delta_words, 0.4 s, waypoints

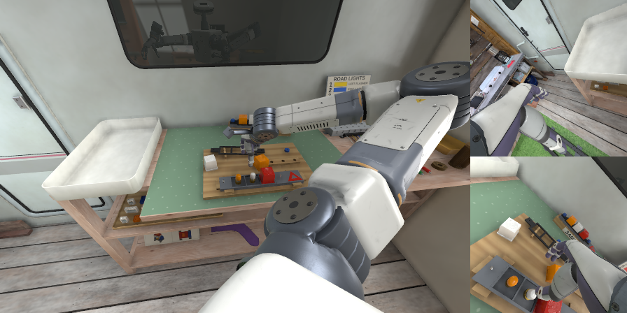R 48 434 539, 0 100 0, -20 0 98, 63, tips 15 8 125, 24 86 125, 6 86 125, -10 41 65, -21 39 59. L -493 295 210, 0 100 0, 86 0 -52, 96, tips 15 12 123, 21 -106 124, 4 -106 125, -13 -107 122, -28 -104 102. Base. Head -59 39. Camera 553, 0 63 78, 100 0 0

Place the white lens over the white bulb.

R left 156 down 33 away 57 ccw 6t500500500i500501500m500500500r500500500l500500500 L right 0 B500500500
